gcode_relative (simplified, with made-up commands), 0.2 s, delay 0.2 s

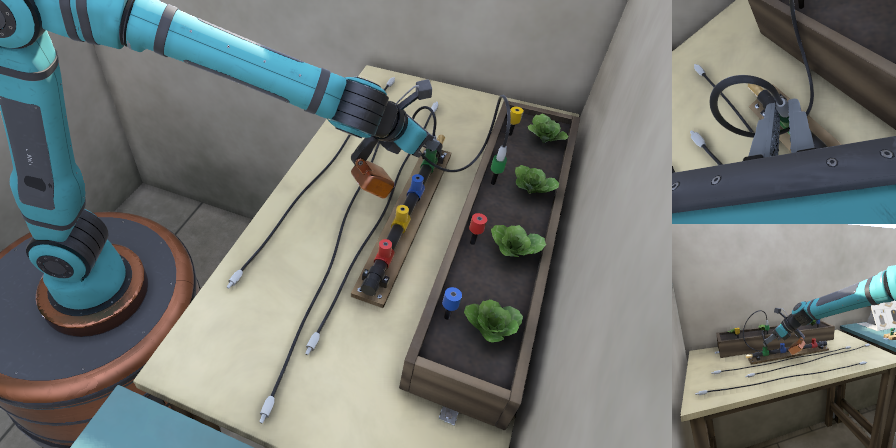R 833 210 96, 55 54 -63, 70 -71 0, 12. Camera 843 -642 762, -15 66 -74, 97 23 0

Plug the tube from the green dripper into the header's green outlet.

G91 G1 X-0.5 Y0.9 Z-7.8 A-0.5 B0.6 C0.0 S0.0
